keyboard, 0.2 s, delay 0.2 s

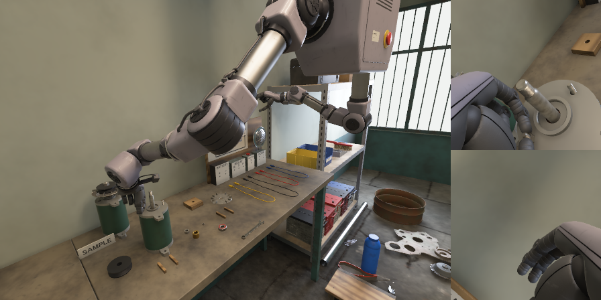R 180 128 1268, -68 65 35, -57 -76 30, 36, tips 15 22 124, 23 73 126, 5 73 125, -11 40 66, -27 38 59. L -314 402 661, 0 100 -1, 33 -1 -94, 0, tips 16 -35 108, 22 -55 109, 5 -44 68, -11 -41 61, -27 -38 55. Base. Camera 556, -2 29 96, 100 6 0

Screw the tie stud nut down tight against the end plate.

L> f1 s2 q15 thumb 0 1 0 index 0 -1 0
